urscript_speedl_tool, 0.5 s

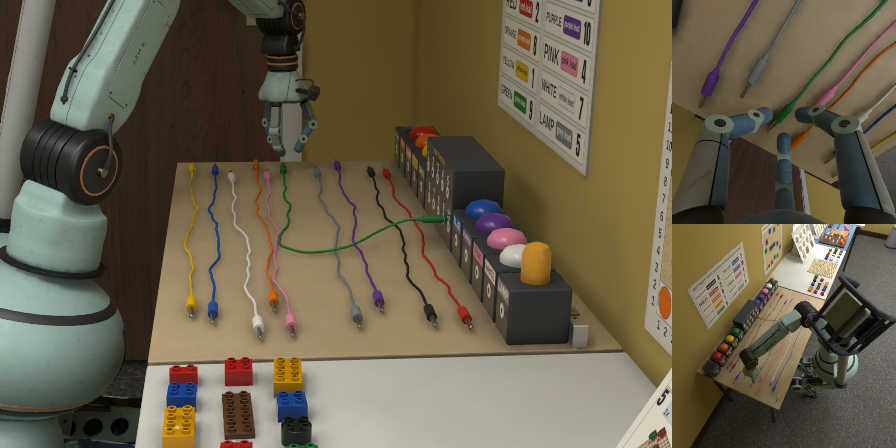R -91 497 2120, 4 100 -1, -98 4 -20, 31, tips 0 -24 146, 20 12 146, -20 11 146. Base. Camera 1292, 0 29 96, 100 -1 0

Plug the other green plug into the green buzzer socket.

speedl(in_tool([-0.009, 0.017, 0.048, 0.00, 0.00, 0.04]), a=5)
rq_move(199)
set_thumb([0.000, 0.000, 0.000])
set_index([0.000, 0.000, 0.000])
set_middle([0.000, 0.000, 0.000])
set_base([0.000, 0.000, 0.000])
